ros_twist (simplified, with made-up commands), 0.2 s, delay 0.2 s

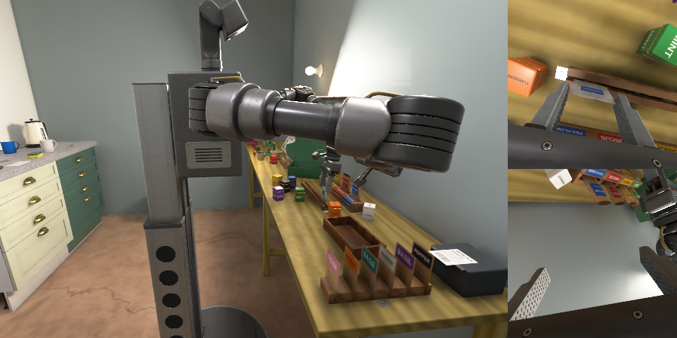R 581 -44 250, 43 81 -41, -78 56 29, 110. L 497 189 98, -17 -1 -98, -5 100 0, 56. Base. Camera 116 -837 483, 7 96 -28, 100 -7 -1

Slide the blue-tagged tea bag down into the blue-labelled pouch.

right_twist: {linear: {x: 0.000, y: 0.000, z: 0.000}, angular: {x: 0.00, y: 0.00, z: 0.00}}
right_gripper: {position: 0.110}
left_twist: {linear: {x: 0.172, y: -0.034, z: 0.150}, angular: {x: 0.00, y: -0.08, z: -0.16}}
left_gripper: {position: 0.055}
cmd_vel: {linear: {x: 0.000, y: 0.000}, angular: {z: 0.00}}
